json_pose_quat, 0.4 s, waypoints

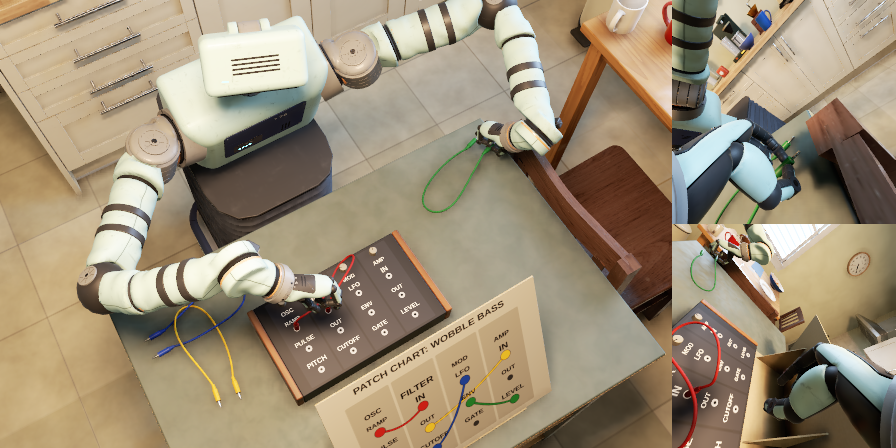R 580 -93 198, 25 10 -96, 39 90 20, 12, tips 13 22 104, 12 57 105, 5 36 63. L 380 425 20, 0 1 -100, 96 30 1, 0, tips 15 -29 90, 16 -46 92, 6 -38 53. Base. Camera 988 -278 1414, -40 21 -89, 49 87 -2
{"right": {"position": [0.580, -0.093, 0.198], "rotation": [0.112, 0.209, 0.968, 0.078], "gripper": 0.012, "thumb": [0.013, 0.022, 0.104], "index": [0.012, 0.057, 0.105], "middle": [0.005, 0.036, 0.063]}, "left": {"position": [0.380, 0.425, 0.020], "rotation": [0.000, 0.593, 0.805, 0.003], "gripper": 0.000, "thumb": [0.015, -0.029, 0.090], "index": [0.016, -0.046, 0.092], "middle": [0.006, -0.038, 0.053]}, "base": [0.000, 0.000, 0.000]}

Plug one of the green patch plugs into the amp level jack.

{"right": {"position": [0.580, -0.093, 0.197], "rotation": [0.111, 0.209, 0.968, 0.078], "index": [0.013, 0.057, 0.105]}, "left": {"position": [0.381, 0.421, 0.028], "rotation": [0.005, 0.597, 0.802, -0.006], "thumb": [0.016, -0.035, 0.087], "index": [0.017, -0.041, 0.089], "middle": [0.006, -0.037, 0.053]}}
